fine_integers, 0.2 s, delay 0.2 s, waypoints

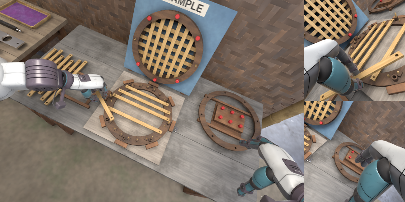R 554 -359 277, 0 0 -100, 100 0 0, 119, tips 21 -14 152, 30 130 154, 6 130 155. L 646 219 103, 7 -5 -100, -83 55 -8, 0, tips 29 -45 154, 31 -78 157, 7 -50 80. Base. Camera 386 -57 729, 48 7 -87, 37 -92 13
55384,-35910,27680,-22218,-22208,11,11900,2132,-1358,15191,2993,12959,15360,576,13027,15451,64611,21855,10276,-14631,27369,-1141,0,2878,-4454,15422,3063,-7753,15731,729,-5022,8049,0,0,0

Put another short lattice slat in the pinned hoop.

55380,-35941,27683,-22218,-22205,-18,11900,2125,-1353,15192,2996,12954,15362,572,13023,15453,61714,10748,10277,-20301,23187,-1045,0,2963,-5045,15258,3089,-7189,15540,730,-5031,8051,7,34,3
